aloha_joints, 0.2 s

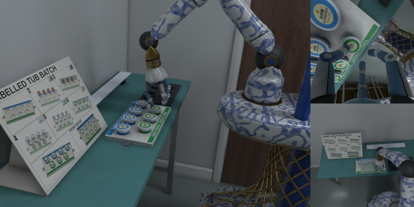R joints 4 37 16 101 -7 58 -162, 462 73 74, -27 1 -96, -96 5 27, 44, tips 0 -42 151, 21 12 147, -20 12 147. Torso joints 500. Base. Camera 307 1246 578, 14 -91 -40, -98 -18 6
[0.061, 0.647, 0.274, 1.770, -0.120, 1.012, -2.834, 0.31, 0.000, -0.042, 0.151, 0.021, 0.012, 0.147, -0.020, 0.012, 0.147, 0.500, 0.000, 0.000, 0.000]

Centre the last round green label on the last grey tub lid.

[0.108, 0.578, 0.277, 1.783, -0.114, 1.062, -2.864, 0.32, 0.000, -0.033, 0.148, 0.024, 0.014, 0.147, -0.024, 0.014, 0.147, 0.500, 0.000, 0.000, 0.000]
